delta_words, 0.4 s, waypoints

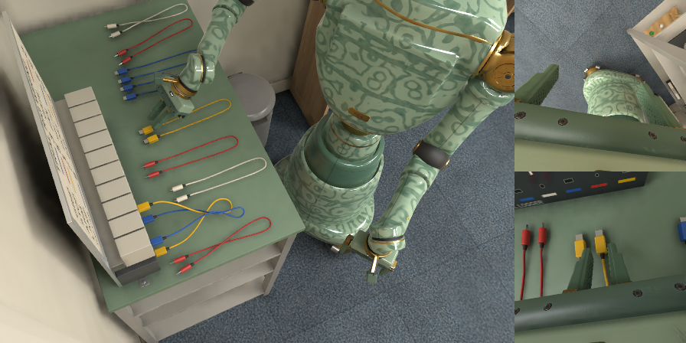R -200 1162 722, -62 70 -36, -51 0 86, 22. L 386 1251 358, 0 100 0, -87 0 50, 110. Base. Camera 2041, 7 89 44, 100 -8 0

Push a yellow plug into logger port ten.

R left 17 down 24 near 10 cw 1 L right 0 B500500500
